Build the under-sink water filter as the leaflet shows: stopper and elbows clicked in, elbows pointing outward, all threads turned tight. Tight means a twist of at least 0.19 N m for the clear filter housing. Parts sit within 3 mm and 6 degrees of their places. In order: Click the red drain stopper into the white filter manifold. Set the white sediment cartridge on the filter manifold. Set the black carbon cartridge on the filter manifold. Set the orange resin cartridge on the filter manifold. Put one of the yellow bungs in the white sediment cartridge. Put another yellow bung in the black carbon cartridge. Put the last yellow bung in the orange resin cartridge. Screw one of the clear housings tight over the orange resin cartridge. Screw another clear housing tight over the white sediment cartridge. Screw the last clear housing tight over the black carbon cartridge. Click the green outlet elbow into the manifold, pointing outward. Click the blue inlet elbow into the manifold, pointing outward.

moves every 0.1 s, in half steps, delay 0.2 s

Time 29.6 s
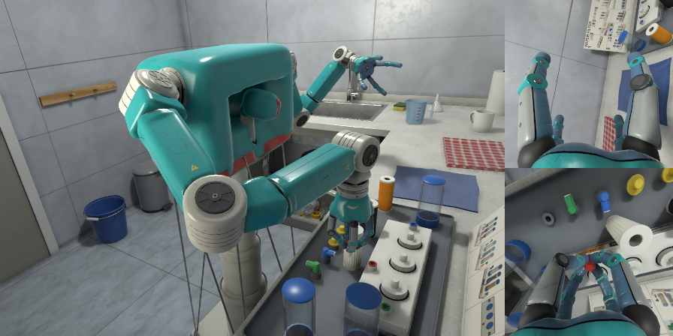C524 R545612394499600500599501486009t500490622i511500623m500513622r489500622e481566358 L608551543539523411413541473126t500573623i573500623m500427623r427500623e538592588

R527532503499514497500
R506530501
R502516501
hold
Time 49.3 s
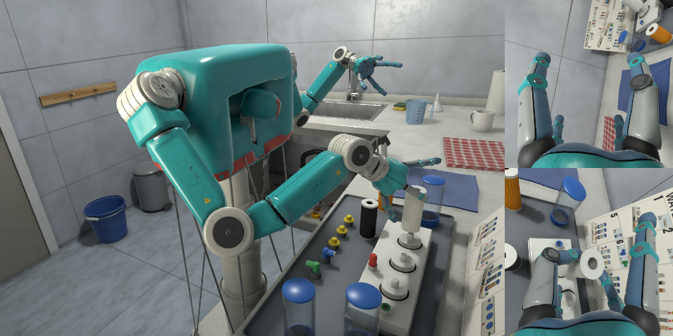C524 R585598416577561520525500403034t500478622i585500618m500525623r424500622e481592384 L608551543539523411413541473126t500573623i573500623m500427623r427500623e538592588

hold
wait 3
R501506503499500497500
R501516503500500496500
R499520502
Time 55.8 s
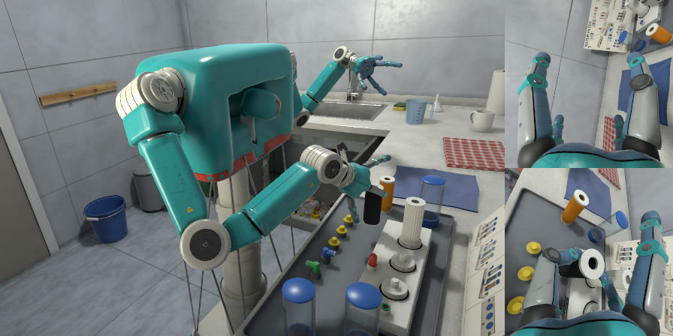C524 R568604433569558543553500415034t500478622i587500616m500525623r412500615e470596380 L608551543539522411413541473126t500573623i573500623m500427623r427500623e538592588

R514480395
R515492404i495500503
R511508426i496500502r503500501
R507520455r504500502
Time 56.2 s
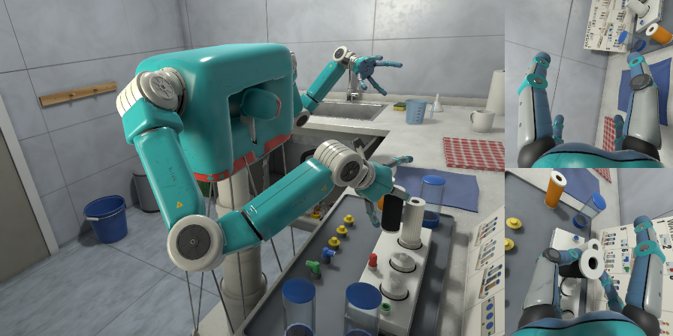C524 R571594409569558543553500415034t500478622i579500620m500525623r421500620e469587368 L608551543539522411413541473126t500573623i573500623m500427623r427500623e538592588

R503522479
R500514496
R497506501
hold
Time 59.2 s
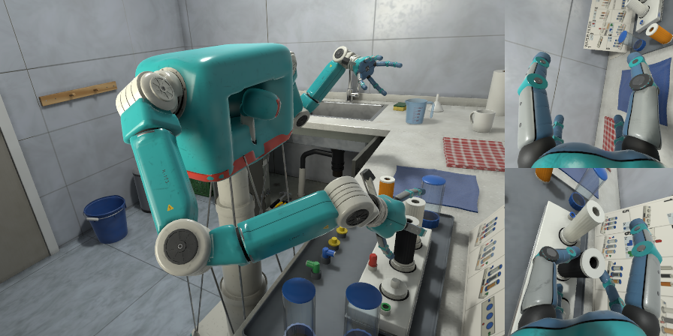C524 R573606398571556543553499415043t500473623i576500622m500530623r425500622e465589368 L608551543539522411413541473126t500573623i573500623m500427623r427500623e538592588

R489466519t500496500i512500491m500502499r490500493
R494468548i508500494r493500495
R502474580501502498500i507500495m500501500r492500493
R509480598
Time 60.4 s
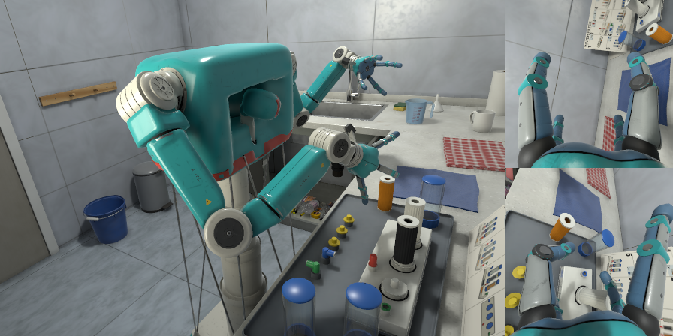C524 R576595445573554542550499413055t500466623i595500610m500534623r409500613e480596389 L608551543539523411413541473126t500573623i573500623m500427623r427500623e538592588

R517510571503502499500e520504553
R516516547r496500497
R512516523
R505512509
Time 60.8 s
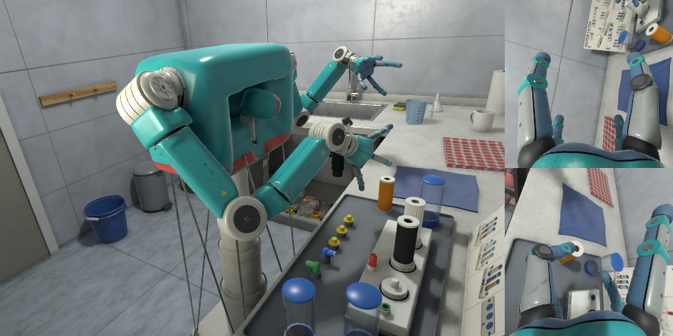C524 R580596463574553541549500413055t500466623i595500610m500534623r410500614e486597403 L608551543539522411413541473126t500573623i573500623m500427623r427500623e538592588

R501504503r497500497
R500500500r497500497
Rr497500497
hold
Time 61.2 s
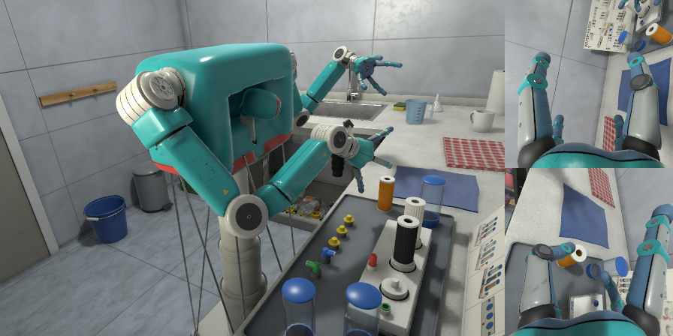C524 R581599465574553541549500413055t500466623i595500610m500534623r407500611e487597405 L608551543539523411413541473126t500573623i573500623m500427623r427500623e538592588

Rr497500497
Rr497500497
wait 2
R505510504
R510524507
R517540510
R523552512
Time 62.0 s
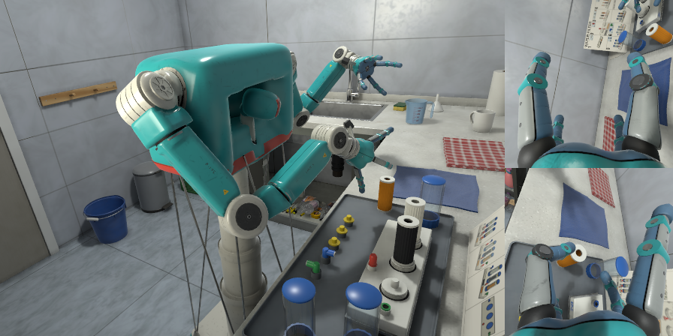C524 R582600465574553541549500413055t500466623i595500610m500534623r408500612e487597406 L608551543539522411413541473126t500573623i573500623m500427623r427500623e538592588

R524552515
R524546515e511496514
R520534513e517490501
R516522509t500504500m500496500r496500496e518486495
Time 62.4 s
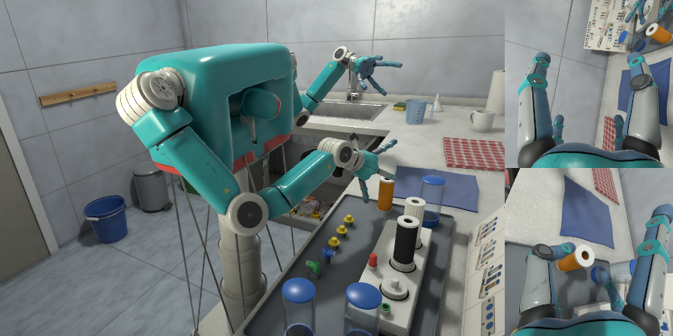C524 R587611468574553541549500413055t500466623i595500610m500534623r408500612e487598409 L608551543539523411413541473126t500573623i573500623m500427623r427500623e538592588

R510514507m500495500e512488497
R505508504t500504500m500495500e508494501
R503502503t500504500m500495500e504498502
Rt500504500m500495500
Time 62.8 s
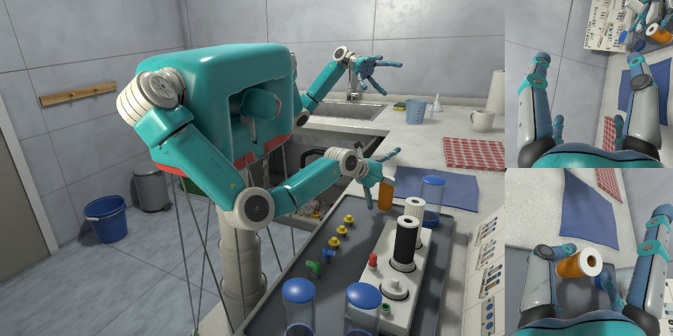C524 R590617470574553541549500413050t500468623i595500610m500532623r408500612e491595409 L608551543539523411413541473126t500573623i573500623m500427623r427500623e538592588

Rt500504500m500495500
Rt500504500m500495500
Rt500504501m500494500
Rt500501500m500498499
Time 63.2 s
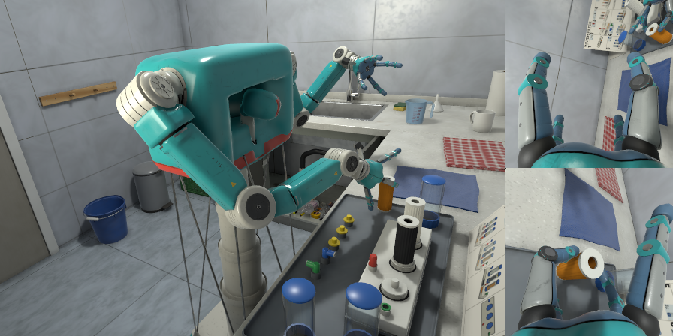C524 R591618470574553541549500413042t500472623i595500610m500527623r408500612e491595410 L608551543539522411413541473126t500573623i573500623m500427623r427500623e538592588

R498496499t500510496i499500500m500483493r497500498
R498482499t500520489i497500502m500470482r499500500
R500462500500502500500t500527484i495500504m500462474r503500502
R500436500500506500500i495500504m500464475r506500505
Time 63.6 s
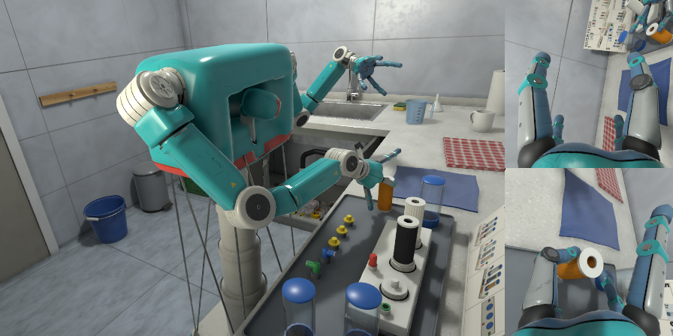C524 R591617470574554541549500413036t500475623i594500611m500524623r407500611e491595409 L608551543539522411413541473126t500573623i573500623m500427623r427500623e538592588

R495418496500508500500t500526485i497500503m500463476r506500504
R490404483498512499500i498500502r503500502e514488493
R487398470500514500500i498500501r502500501e515484485
R481404450500512500500r504500503e510486474
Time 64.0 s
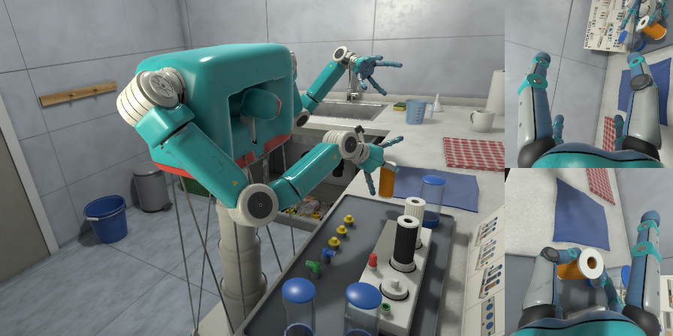C524 R590603469576554537544500410034t500476622i587500616m500524622r414500616e493594410 L608551543539522411413541473126t500573623i573500623m500427623r427500623e538592588

R476418432500512500500e500492465
R471436419500514500500e491498457
R466452408500514500500i503500498r499500500e481500450
R465464401500512500500e471504448
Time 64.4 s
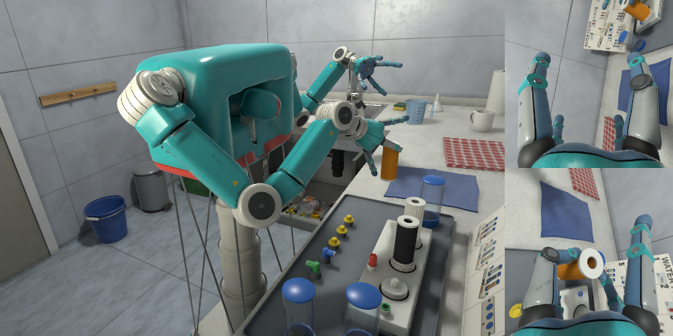C524 R586583456579554530535500406034t500476622i582500620m500524623r417500619e495591404 L608551543539522411413541473126t500573623i573500623m500427623r427500623e538592588

R464472399500512500500e465506447
R464476399500512500500e463504446
R464476399500514500500e462500448
R464476399500514500500e459498449
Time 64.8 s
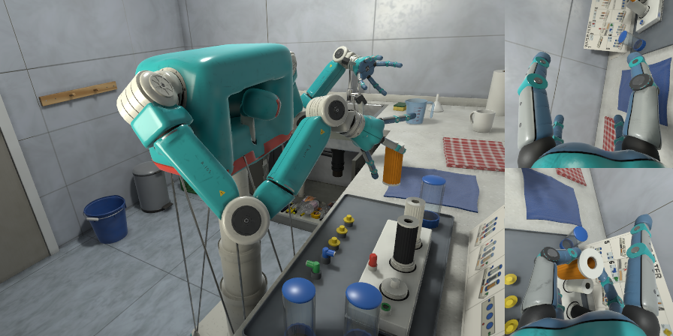C524 R579576434582554522526500403034t500476622i582500619m500524623r417500619e489591393 L608551543539522411413541473126t500573623i573500623m500427623r427500623e538592588

R464476399500512500500e458496451
R464478399498512499500e458496453
R464482399498514499500e455494454
R464492399500514500500
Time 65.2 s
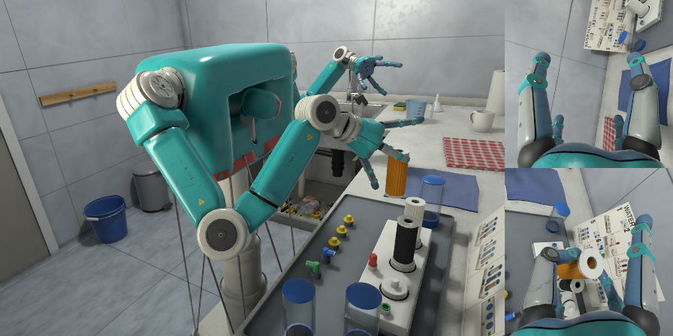C524 R572572414583553515518500402034t500476622i582500619m500524622r417500619e480591381 L608551543539522411413541473126t500573623i573500623m500427623r427500623e538592588

R466508399500514500500
R469538412500514500500
R475566429500514500500
R484582453500512500500
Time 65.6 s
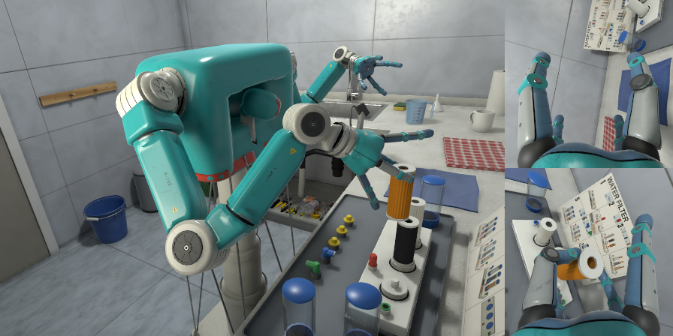C524 R564572388584553505506500400034t500476622i582500619m500524622r417500619e469591372 L608551543539522411413541473126t500573623i573500623m500427623r427500623e538592588

R492588474500512500500
R496578489498510499500
R498560499498506499500
R499536502500504500500
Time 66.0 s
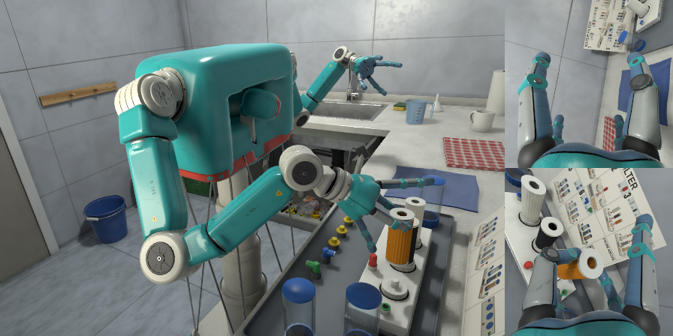C524 R561591379584554497497500400034t500476622i583500619m500524623r417500619e455598376 L608551543539523411413541473126t500573623i573500623m500427623r427500623e538592588

R499518502
hold
hold
hold
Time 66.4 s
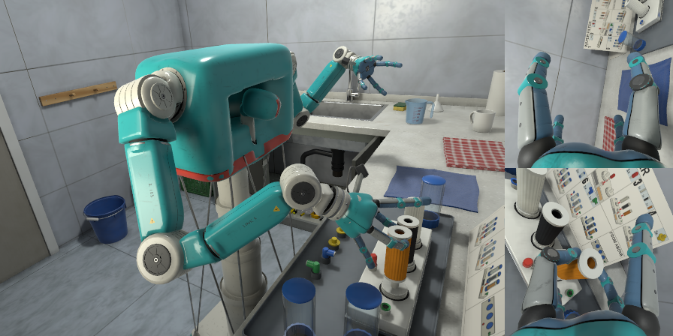C524 R561598379584553495495499400034t500476622i583500619m500524622r417500619e451601380 L608551543539523411413541473126t500573623i573500623m500427623r427500623e538592588

hold
hold
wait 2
R502508501501500498500
R504516502503500497500
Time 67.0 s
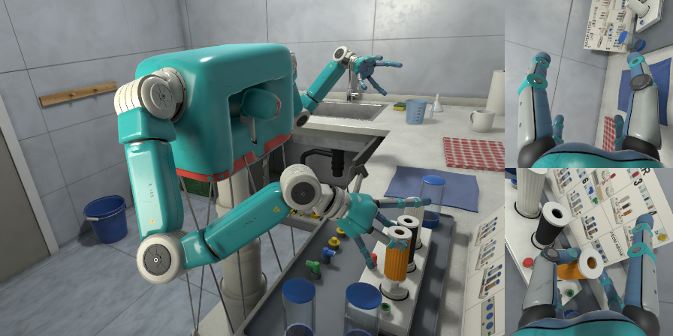C524 R561599379584553495495499400034t500476622i583500619m500524622r417500619e451601380 L608551543539523411413541473126t500573623i573500623m500427623r427500623e538592588

R502518501e490502502
R500516500501500498500
R498516499501500498500
R499514502
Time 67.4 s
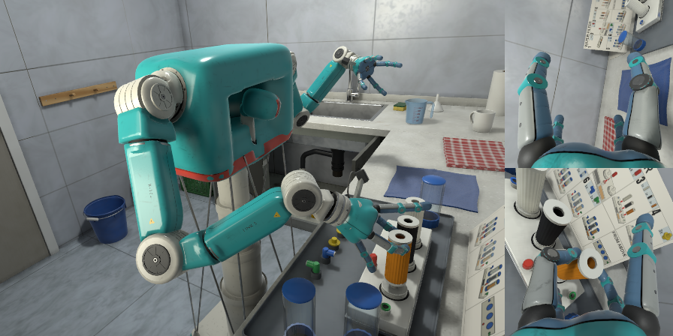C524 R561602379585552496495501400034t500476622i583500619m500524622r417500619e450602381 L608551543539522411413541473126t500573623i573500623m500427623r427500623e538592588

R499512502
R500508500
hold
hold
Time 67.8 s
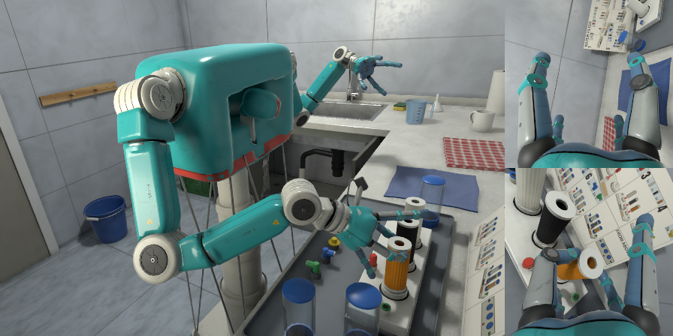C524 R561606379585552496495502400034t500476622i583500619m500524622r417500619e448603382 L608551543539522411413541473126t500573623i573500623m500427623r427500623e538592588

Rt500520490i501500499m500471484r499500499
R500498500t500507497m500489496
Rt500499500i501500500m500501500r499500500
Rt500498500m500502500
Rt500497500m500503500
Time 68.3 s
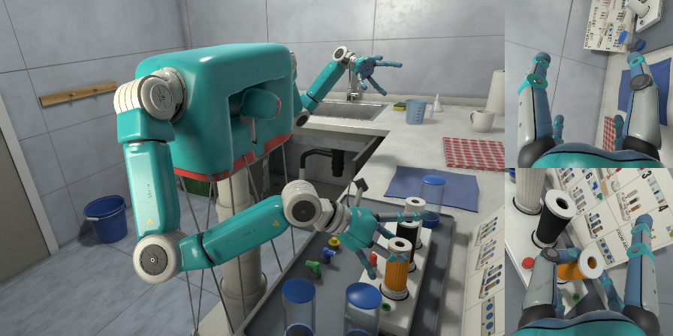C524 R561606379585552496495502400035t500476622i582500620m500524623r418500620e449603383 L608551543539522411413541473126t500573623i573500623m500427623r427500623e538592588

R496494500t500497500m500504500
R488482501t500494500i507500495m500506500r493500495
R482466501i509500494r491500494
R482446501i508500494r490500492
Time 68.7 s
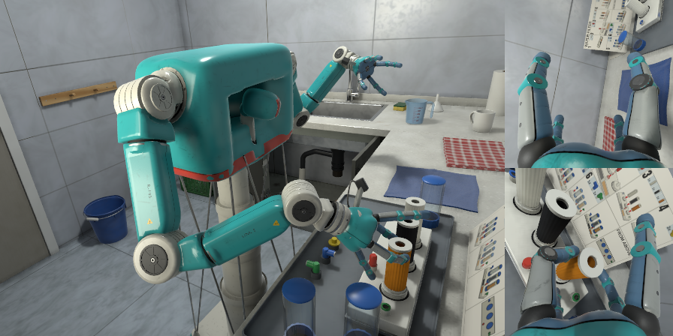C524 R561606379585552496495502400042t500472623i583500619m500527623r417500619e448603382 L608551543539522411413541473126t500573623i573500623m500427623r427500623e538592588

R485434500i508500494m500502500r492500494
R491440500i506500495
R497456501r497500497
R499474502r498500498
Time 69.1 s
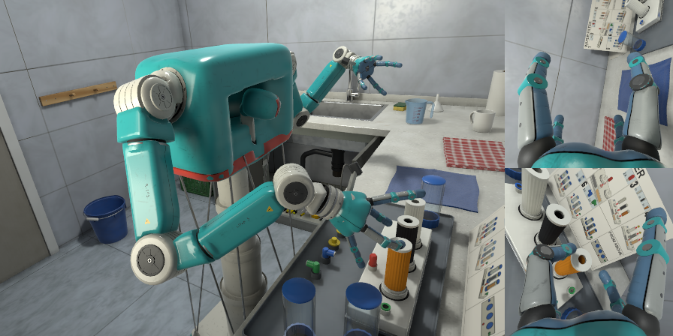C524 R558595379585552496495501400051t500467623i592500612m500532623r407500612e449601380 L608551543539522411413541473126t500573623i573500623m500427623r427500623e538592588

hold
hold
hold
Rt500498501i499500500m500502501r501500501
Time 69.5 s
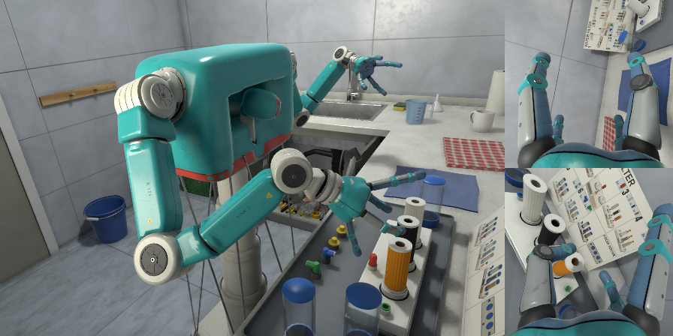C524 R557589379585552496495501400052t500467623i596500609m500532623r405500609e451600378 L608551543539522411413541473126t500573623i573500623m500427623r427500623e538592588

R500498500t500488503i494500504m500512503r506500505
Rt500476504i486500510m500526503r515500511
Rt500467500i481500512m500534500r520500513
Rt500474498i482500510m500530497r518500510
Rt500483497i488500506r512500506
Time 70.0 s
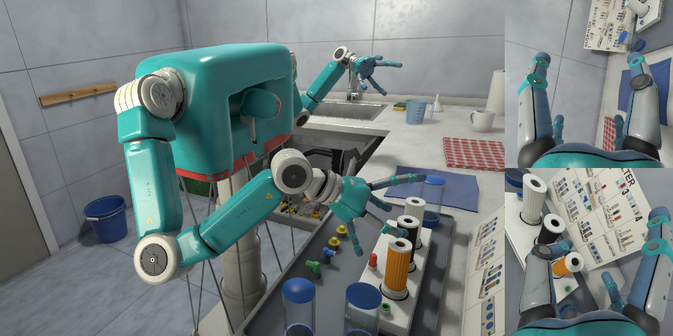C524 R557589379585552496495502400074t500456626i590500613m500543626r409500613e451600378 L608551543539522411413541473126t500573623i573500623m500427623r427500623e538592588

Rt500492498
Rt500496499
hold
R498502510499498502500t500509500i491500500m500492500r509500500
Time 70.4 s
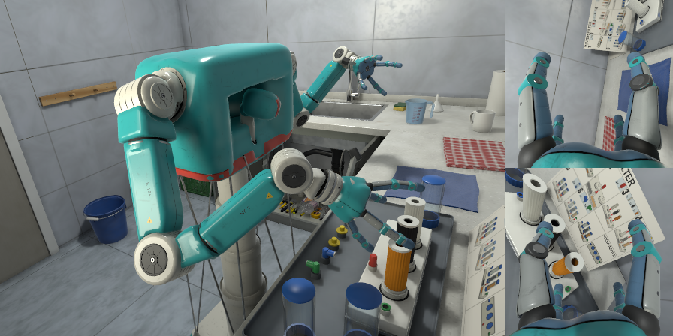C524 R558589379585552496495502400126t500429624i574500623m500572623r426500623e451600378 L608551543539522411413541473126t500573623i573500623m500427623r427500623e538592588

R498508525497498507500t500512500i487500500m500488500r512500500
R497514547492494518500t500511500i488500500m500489500r511500500e521496496
R495520570486488531500t500508499i489500499m500490499r510500499
R492528586483484538500t500506500i489500500m500489500r511500500
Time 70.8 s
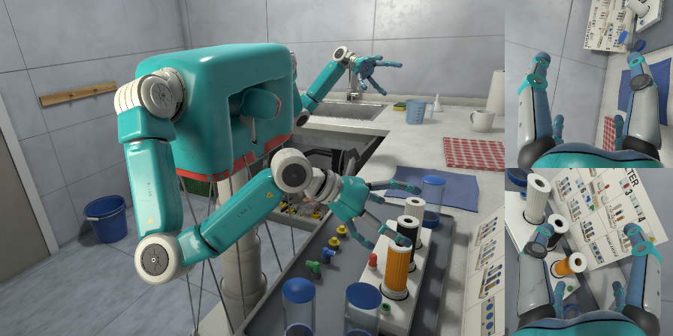C524 R557591382584554497496500400117t500435624i565500624m500566624r435500624e452600378 L608551543539523411413541473126t500573623i573500623m500427623r427500623e538592588

R491534599482480545500t500505500i488500500m500489500r511500500
R490538605482478549500t500506500i487500500m500488500r512500500
R491538608484476550500t500507500i488500500m500489500r512500500
R492538606489472550500t500508500i488500500m500488500r512500500
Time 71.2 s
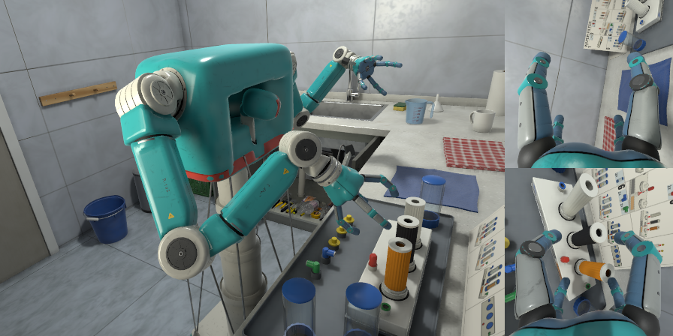C524 R555598400567575497509489401096t500444624i552500623m500553623r447500623e464597379 L608551543539523411413541473126t500573623i573500623m500427623r427500623e538592588

R491542608491470549500t500508500i488500500m500488500r512500500e584472538
R492550602492470547500t500508500i488500500m500488500r512500500e582456521
R494556592495472546500t500508500i488500500m500488500r512500500e577448515
R494560572499474541500t500511500i488500500m500487500r512500500e564450513
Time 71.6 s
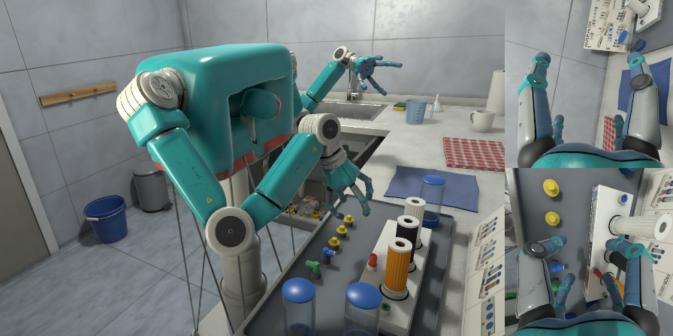C524 R553606421539592499531486406077t500451624i540500623m500541623r459500623e484593387 L608551543539523411413541473126t500573623i573500623m500427623r427500623e538592588

R496556544501480533500t500512500i489500500m500487500r513500500e543464511
R500544520502488521500t500513500i495500500m500494500r506500500e521484512
R501526507502494510500t500513500i495500500m500494500r506500500
R499512502t500506499i497500499m500497499r503500499
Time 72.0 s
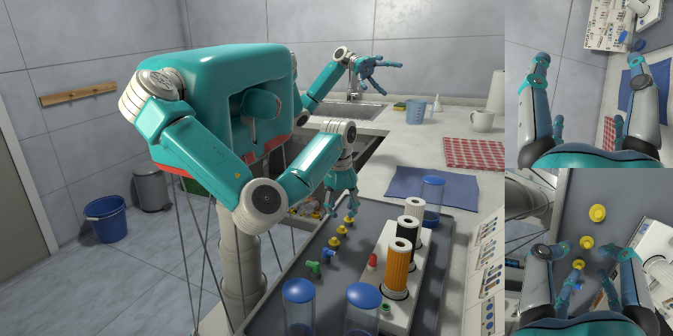C524 R550619438507600499552495415052t500462624i526500623m500527624r472500623e498582390 L609551543539523411413541473126t500573623i573500623m500427623r427500623e538592588

Rt500507497i486500495m500486495r514500495
Rt500504500i499500500m500499500r502500500
Rt500508498i491500496m500490496r509500496
Rt500516493i482500489m500481489r518500489
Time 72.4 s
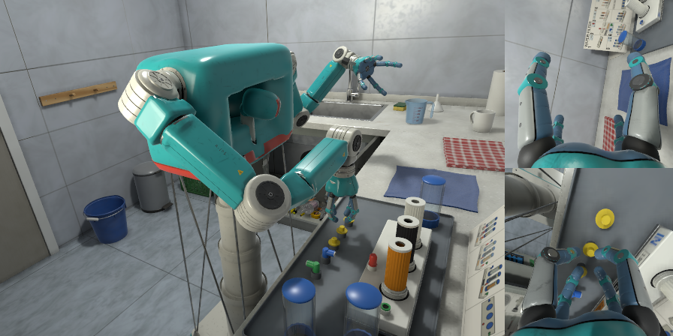C524 R550625440500600500556500417029t500476623i518500622m500519622r481500622e498582391 L608551543539523411413541473126t500573623i573500623m500427623r427500623e538592588

Rt500501500i501500501m500501501r498500501
Ri510500504m500510504r490500504
Rt500492505
Rr493500503
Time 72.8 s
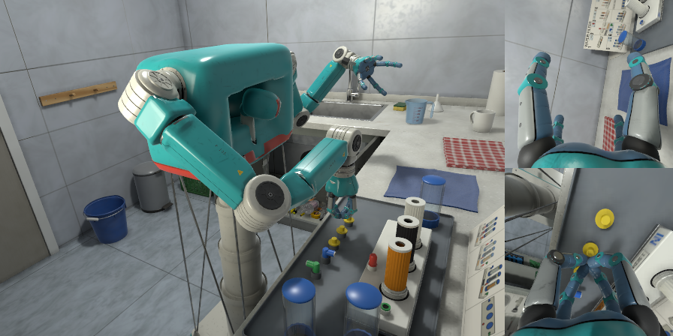C524 R550625440500600500556500417006t500488618i507500617m500507618r493500617e498582391 L608551543539522411413541473126t500573623i573500623m500427623r427500623e538592588

hold
Ri501500501
R500506500
R504520500
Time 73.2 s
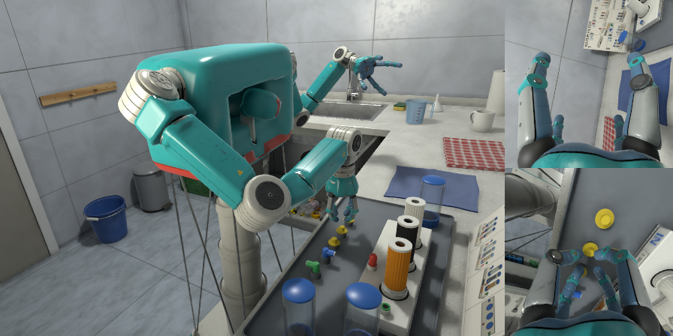C524 R550625440500600500556500417025t500480623i519500622m500519623r481500623e498582391 L608551543539522411413541473126t500573623i573500623m500427623r427500623e538592588

R504528500
R502528501500498500500
R500524500t500506500i495500500m500496501r506500500
R500516500
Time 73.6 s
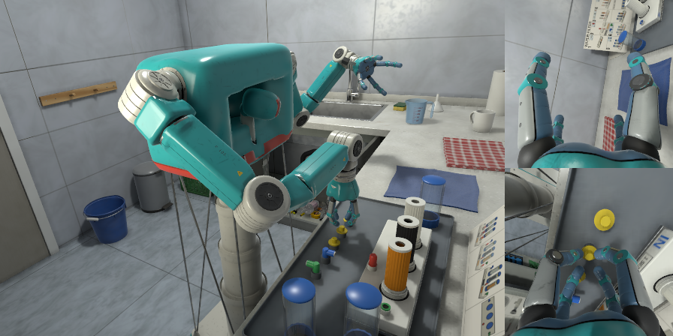C524 R551629439500600500556500417026t500480624i520500623m500519623r480500623e497583392 L608551543539523411413541473126t500573623i573500623m500427623r427500623e538592588

R500508500t500506500i495500500m500495500r506500500
Rt500506500i494500500m500493500r506500500
Rt500506500i494500500m500493500r506500500
Rt500506499i494500499m500494499r506500499
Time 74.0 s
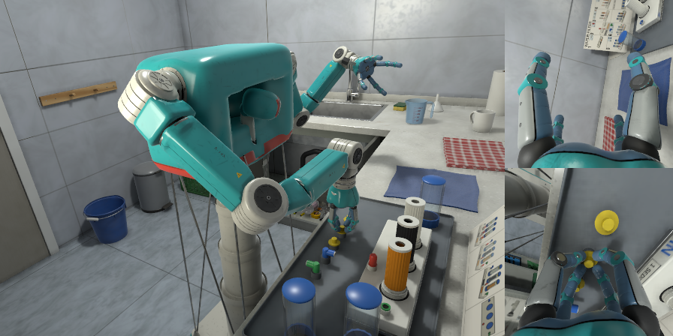C524 R551633440500600500556500417017t500486624i516500623m500516624r485500624e497584393 L608551543539523411413541473126t500573623i573500623m500427623r427500623e538592588

Rt500501499i494500499m500498499r501500499
Rt500506497i493500497m500491496r508500496
Rt500510495i487500493m500485492r515500492
R500490500t500510495
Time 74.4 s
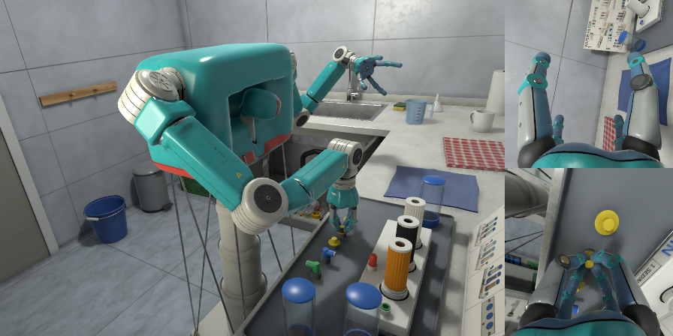C524 R551633440500600500556500417011t500489624i512500624m500513625r487500624e497585393 L608551543539522411413541473126t500573623i573500623m500427623r427500623e538592588

R497472501m500485492
R501450498
R506430496e523468488
R518416488e539440476
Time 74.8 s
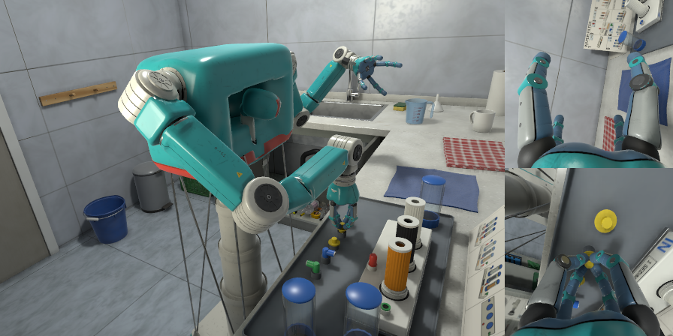C524 R551629439500600500556500417009t500490624i511500624m500512624r488500624e497584392 L608551543539522411413541473126t500573623i573500623m500427623r427500623e538592588

R534410478499500502500e550412467
R549410469e551398470
R561416462e541412486
R570428457e532432501
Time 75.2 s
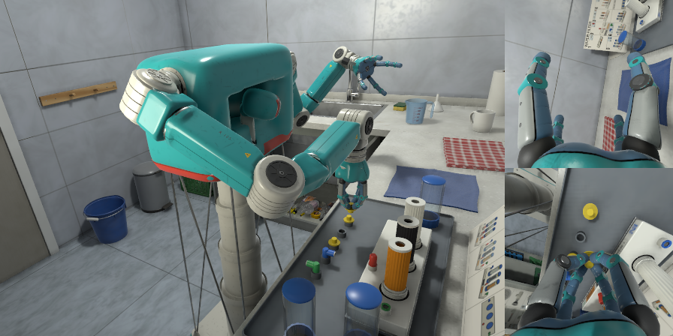C524 R557611436500600500556500417009t500490624i511500624m500512624r488500624e505571387 L608551543539522411413541473126t500573623i573500623m500427623r427500623e538592588

R576434453
R577442451
R577450451498500499500
R564468459
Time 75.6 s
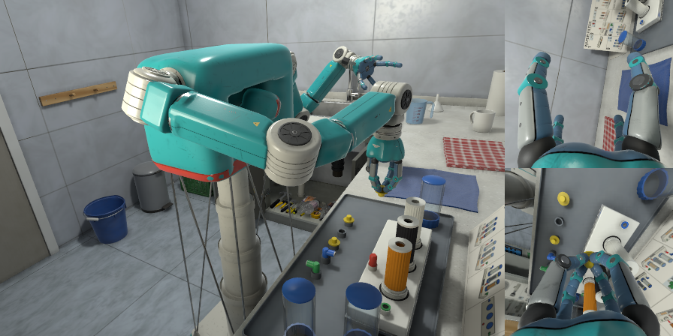C524 R573596426499600500556501417009t500490624i511500624m500512624r488500624e513554387 L608551543539522411413541473126t500573623i573500623m500427623r427500623e538592588

R548492471t500511494i486500491m499483490r516500491
R528508482t500512493i484500490m499481489r518500490
R510512491t500509495i489500493m499485492r514500492
R503508499m499486493
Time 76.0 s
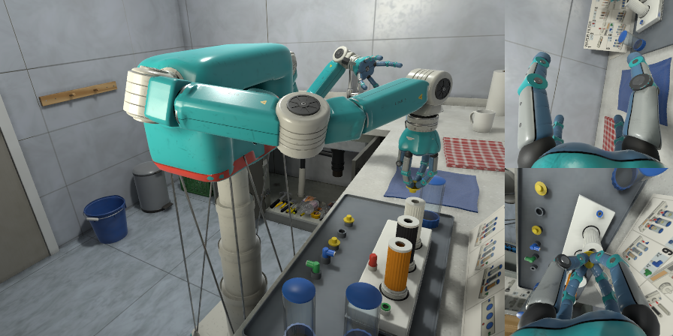C524 R586591418499600500556500417009t500490624i510500623m500512624r488500624e518544394 L609551543539523411413541473126t500573623i573500623m500427623r427500623e538592588

Rm499485492
R497500501m499485492r514501493
hold
hold
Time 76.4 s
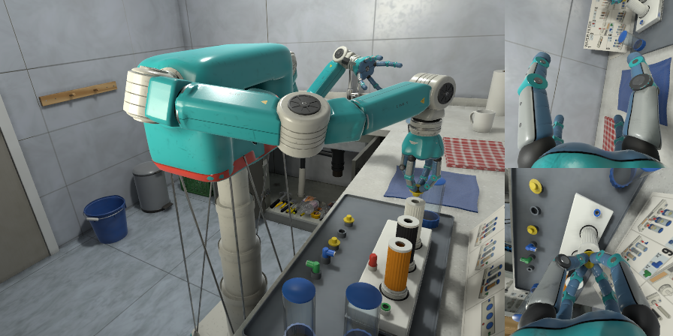C524 R587593417500600500556500417009t500490623i511500623m500512624r489500624e519545396 L608551543539523411413541473126t500573623i573500623m500427623r427500623e538592588

hold
hold
hold
R499508497
R498518495
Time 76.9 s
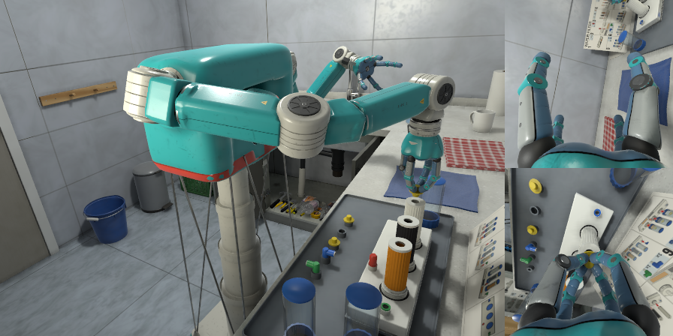C524 R587593417500600500556500417009t500490623i511500623m500512624r489500624e519545395 L608551543539523411413541473126t500573623i573500623m500427623r427500623e538592588

R497520497
R498518499i489501494m499485492r514501492
R500514500i489501494m499485492r514501492
R500510500i489501494m499485492r514501492
